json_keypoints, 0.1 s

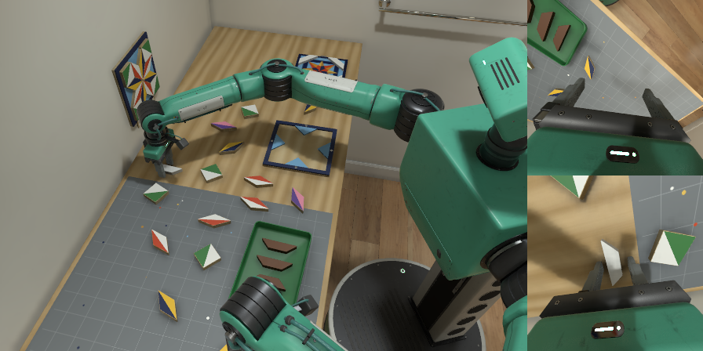R 755 -453 18, 0 0 -100, 50 87 0, 46. L 610 228 211, 0 0 -100, 0 100 0, 110. Base. Camera 645 460 975, -14 -64 -76, -97 22 -1
{"right": {"points": [754.5, -453.1, 138.3, 738.2, -481.5, 18.3, 770.9, -424.1, 18.4]}, "left": {"points": [609.9, 227.7, 331.2, 609.6, 292.8, 211.2, 609.6, 162.8, 211.2]}, "base": [0.0, 0.0, 0.000]}

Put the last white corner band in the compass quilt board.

{"right": {"points": [754.9, -453.1, 139.0, 748.5, -464.0, 19.0, 761.4, -441.4, 19.1]}, "left": {"points": [610.0, 227.8, 331.1, 609.6, 292.9, 211.2, 609.6, 162.9, 211.1]}, "base": [-0.1, -0.1, 0.000]}
